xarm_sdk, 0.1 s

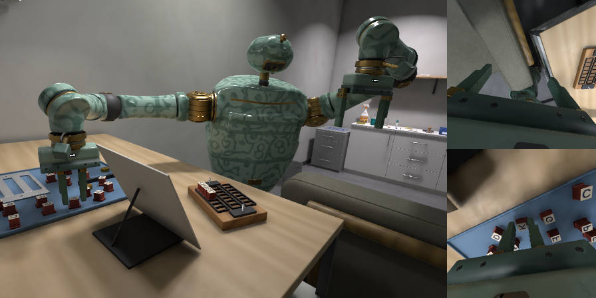R 497 -553 32, -1 0 -100, 43 -90 -1, 25. L 513 142 231, 0 0 -100, 0 -100 0, 110. Base. Camera 1079 -331 301, -95 20 -24, 19 98 6
right.set_servo_cartesian([496.5, -553.3, 31.9, -179.5, 0.3, 25.5])
right.set_gripper_position(190)
left.set_servo_cartesian([512.5, 142.3, 231.0, -180.0, 0.1, 0.0])
left.set_gripper_position(850)
base.move(0.0, 0.0, 0.0)

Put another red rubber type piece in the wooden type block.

right.set_servo_cartesian([496.2, -553.2, 29.5, -179.6, 0.2, 25.5])
left.set_servo_cartesian([512.3, 142.5, 231.2, -180.0, 0.1, 0.0])
